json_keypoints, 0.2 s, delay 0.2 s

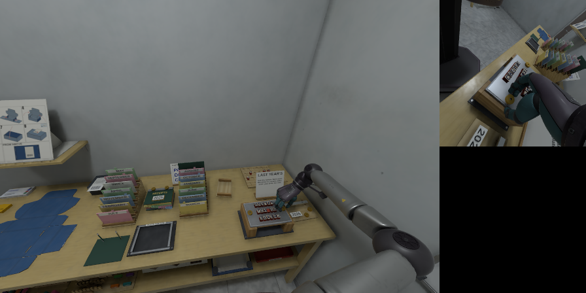R 479 -222 107, 0 0 -100, -20 98 0, 34, tips 15 22 124, 24 72 125, 6 70 125, -10 40 66, -21 39 59. Base. Camera 31 145 785, 84 -6 -54, -7 -100 0
{"arm": {"points": [479.0, -222.7, 226.8, 484.7, -248.7, 106.8, 473.7, -195.8, 106.9], "thumb": [14.7, 22.0, 123.8], "index": [24.1, 72.0, 125.1], "middle": [6.3, 70.2, 125.0], "ring": [-9.8, 40.0, 65.9], "little": [-21.1, 39.5, 59.2]}, "base": [0.0, 0.0, 0.000]}

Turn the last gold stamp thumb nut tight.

{"arm": {"points": [477.4, -219.8, 227.0, 481.1, -237.8, 107.0, 473.9, -202.5, 106.9], "thumb": [14.7, 31.4, 124.4], "index": [23.3, 61.3, 125.9], "middle": [6.2, 62.3, 125.4], "ring": [-9.9, 39.9, 65.8], "little": [-20.8, 39.5, 59.2]}, "base": [0.1, 0.0, 0.000]}
